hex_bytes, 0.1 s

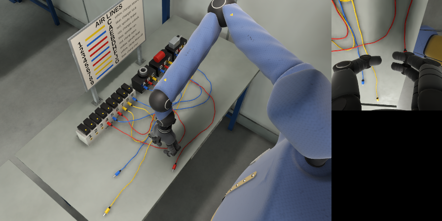R -12 1282 645, -3 100 -1, 80 2 -60, 24, tips 0 -24 159, 15 22 160, -15 22 160. Base. Camera 2230, 0 83 56, 100 0 0

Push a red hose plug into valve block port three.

8078ED8367EE819725D75800800800800800800800800800800800800
